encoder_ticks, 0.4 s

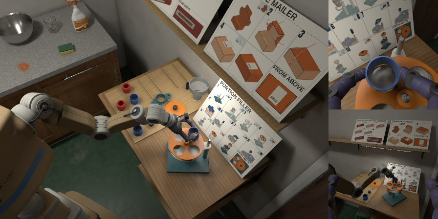R joints 81 42 -28 138 -51 4 -149, 284 -25 603, 18 98 -7, 98 -18 1, 126, tips 0 -74 146, 0 74 147. L joints 28 21 30 86 -20 -72 107, 534 604 214, 63 37 -69, 50 -86 0, 43, tips 0 30 145, 0 -30 146. Torso joints 680. Base. Camera 704 -8 1289, -27 51 -82, 89 46 0
2969,2523,1730,3622,1468,2094,358,126,0,-74,146,0,74,147,2368,2289,2385,3022,1823,1226,3266,43,0,30,145,0,-30,146,680,0,0,2048

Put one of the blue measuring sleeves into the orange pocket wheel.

2969,2523,1730,3622,1468,2094,358,126,0,-74,146,0,74,147,2355,2286,2382,3023,1830,1238,3267,29,0,2,136,0,9,130,680,0,0,2048
